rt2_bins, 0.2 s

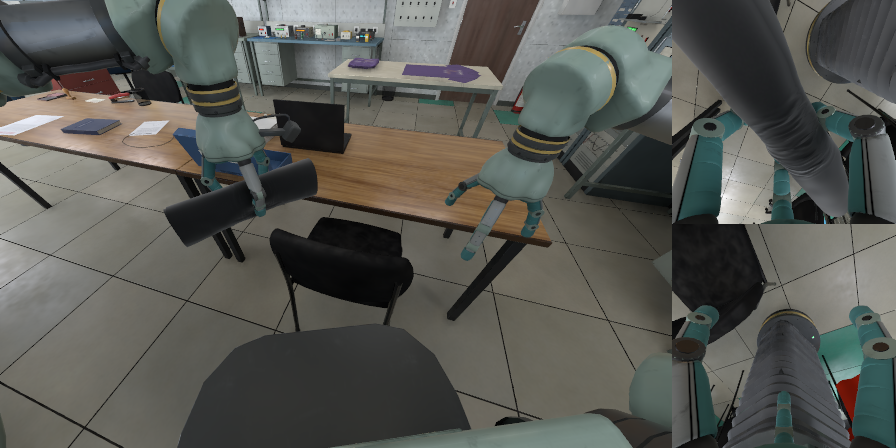R 372 -313 999, 0 0 -100, -96 -26 0, 142, tips 0 -82 146, 71 41 147, -71 41 147. L 442 111 1048, 0 0 -100, -85 -52 0, 54, tips 0 38 148, 27 -20 147, -27 -20 147. Base. Head -6 45. Camera 107 -10 1302, 70 -7 -71, -10 -99 0

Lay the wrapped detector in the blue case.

0 128 129 128 128 128 128 0 128 128 128 128 128 128 128 128 128 128 129 128 128 128 128 186 128 128 128 128 128 128 128 128 128 131 140 125 128 128
